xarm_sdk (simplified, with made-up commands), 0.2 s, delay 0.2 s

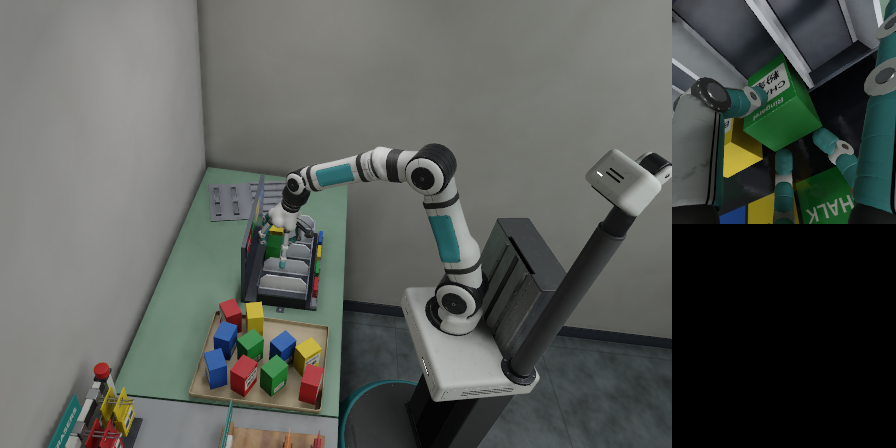R 525 -354 157, 25 -5 -97, 95 -20 25, 57, tips 0 -37 147, 106 -35 136, 22 29 147, -21 29 147, -101 -32 138. Base. Camera 654 774 1228, -21 -73 -65, -98 16 13
arm.set_servo_cartesian([524.6, -354.3, 156.6, 165.4, 0.0, 78.2])
arm.set_gripper_position(307)
arm.move_thumb(0.0, -36.7, 147.3)
arm.move_index(105.6, -34.8, 135.6)
arm.move_middle(22.2, 29.2, 146.9)
arm.move_ring(-21.5, 29.2, 146.6)
arm.move_little(-100.7, -32.4, 138.4)
base.move(0.0, 0.0, 0.0)

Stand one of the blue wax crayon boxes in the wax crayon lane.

arm.set_servo_cartesian([527.6, -354.9, 159.4, 162.2, -0.1, 78.2])
arm.set_gripper_position(304)
arm.move_thumb(0.0, -37.5, 147.3)
arm.move_index(110.6, -35.8, 131.6)
arm.move_middle(21.1, 28.9, 146.9)
arm.move_ring(-21.2, 28.4, 146.6)
arm.move_little(-107.6, -35.4, 133.5)
